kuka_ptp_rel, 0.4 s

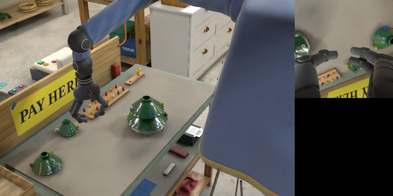R joints 93 20 -111 97 -69 1 110, 746 -10 171, -1 1 -100, 55 84 1, 30, tips 0 -27 159, 15 26 160, -15 26 160. Torso joints 858. Base. Camera -152 899 1070, 46 -70 -54, -85 -53 -3

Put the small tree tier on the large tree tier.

PTP_REL {A1 -2.75, A2 -10.14, A3 1.95, A4 -13.52, A5 -1.25, A6 1.85, A7 11.14}
GRIP(30.7)
SET_torso({t1 -2.3})
